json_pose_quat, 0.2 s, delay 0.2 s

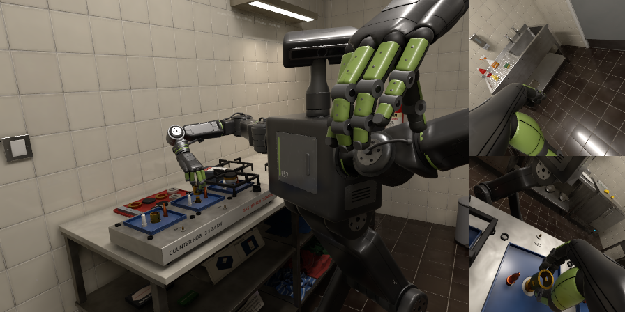R 221 -445 991, -1 0 -100, -18 98 0, 24, tips 15 26 124, 24 65 126, 7 65 125, -10 43 56, -22 41 51. L 324 427 1302, 0 0 -100, -100 0 0, 96, tips 15 12 123, 21 -106 124, 4 -106 125, -13 -107 122, -28 -104 102. Base. Camera 598 635 1350, -44 -87 -21, -88 46 -6
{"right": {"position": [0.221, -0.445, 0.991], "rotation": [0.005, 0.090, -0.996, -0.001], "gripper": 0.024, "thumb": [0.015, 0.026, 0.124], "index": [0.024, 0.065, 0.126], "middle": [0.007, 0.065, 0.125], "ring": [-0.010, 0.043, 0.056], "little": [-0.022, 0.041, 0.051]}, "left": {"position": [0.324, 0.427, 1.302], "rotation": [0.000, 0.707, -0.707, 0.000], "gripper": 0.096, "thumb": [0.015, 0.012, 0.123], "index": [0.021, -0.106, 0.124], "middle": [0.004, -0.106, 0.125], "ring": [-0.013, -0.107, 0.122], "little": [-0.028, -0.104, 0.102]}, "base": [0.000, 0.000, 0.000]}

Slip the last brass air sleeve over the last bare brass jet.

{"right": {"position": [0.221, -0.445, 0.988], "rotation": [0.004, 0.089, -0.996, -0.001], "gripper": 0.009, "thumb": [0.017, 0.045, 0.120], "index": [0.022, 0.055, 0.123], "middle": [0.006, 0.058, 0.122], "ring": [-0.011, 0.042, 0.056], "little": [-0.021, 0.041, 0.052]}}
